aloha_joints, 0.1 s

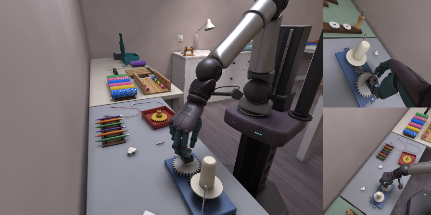R joints -7 13 -5 109 17 22 -23, 544 56 92, -1 -1 -100, 98 21 -1, 32, tips 15 23 125, 24 70 125, 7 70 126, -10 40 65, -22 39 59. Torso joints 531. Camera 858 360 435, -53 -73 -43, -81 59 -1
[-0.128, 0.234, -0.090, 1.901, 0.302, 0.390, -0.406, 0.33, 0.015, 0.023, 0.125, 0.024, 0.070, 0.125, 0.007, 0.070, 0.126, -0.010, 0.040, 0.065, -0.022, 0.039, 0.059, 0.531]

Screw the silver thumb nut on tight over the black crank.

[0.173, 0.283, 0.155, 1.841, 0.604, 0.543, -1.033, 0.33, 0.015, 0.024, 0.125, 0.024, 0.070, 0.125, 0.007, 0.071, 0.126, -0.010, 0.040, 0.066, -0.021, 0.039, 0.059, 0.531]
